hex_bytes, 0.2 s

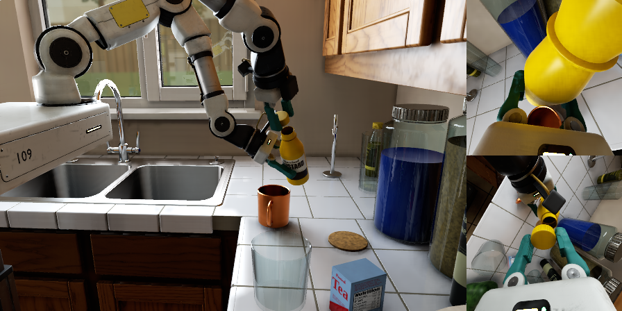R 100 111 699, 28 86 43, 58 -51 64, 33. L 143 233 775, 88 46 -15, -40 52 -76, 55. Camera 415, 0 27 96, 100 2 0

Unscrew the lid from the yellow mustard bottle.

80265A7698DC7D681DFFF8058057F88008008005B2
